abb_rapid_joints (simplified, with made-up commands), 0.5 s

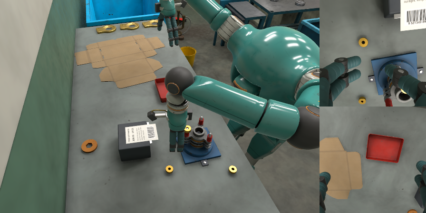R joints 150 87 -85 107 126 -109 -33, 400 -258 272, 0 0 -100, 0 100 0, 126, tips 0 -75 146, 12 74 147, -12 74 147. L joints 128 61 -81 85 -73 96 -61, 560 163 138, 1 1 -100, -40 -92 -1, 36, tips 0 27 145, 12 -26 147, -12 -26 147. Torso joints 386. Base. Camera 772 549 715, -27 -66 -70, -92 40 -1
T_ROB_R: MoveAbsJ [150.3,87.5,-84.8,107.4,125.8,-109.1,-32.9], v10, fine, tool0;
T_ROB_R: g_MoveTo 126.1;
T_ROB_R: Set_thumb [0.0,-74.9,145.6];
T_ROB_R: Set_index [11.5,73.7,146.7];
T_ROB_R: Set_middle [-11.5,73.7,146.7];
T_ROB_L: MoveAbsJ [127.5,60.9,-81.4,85.1,-73.2,95.6,-61.0], v10, fine, tool0;
T_ROB_L: g_MoveTo 35.9;
T_ROB_L: Set_thumb [0.0,27.1,145.4];
T_ROB_L: Set_index [11.5,-25.7,146.5];
T_ROB_L: Set_middle [-11.5,-26.0,146.9];
Set_torso [385.9];
Set_base [0.0,0.0,0.0];

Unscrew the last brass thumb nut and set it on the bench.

T_ROB_L: MoveAbsJ [124.9,61.2,-73.8,92.8,-73.8,99.1,-114.4], v100, fine, tool0;
T_ROB_L: g_MoveTo 36.0;
T_ROB_L: Set_thumb [0.0,26.4,145.3];
T_ROB_L: Set_index [11.5,-25.4,146.4];
T_ROB_L: Set_middle [-11.5,-26.2,146.9];
Set_base [-0.1,-0.1,0.0];
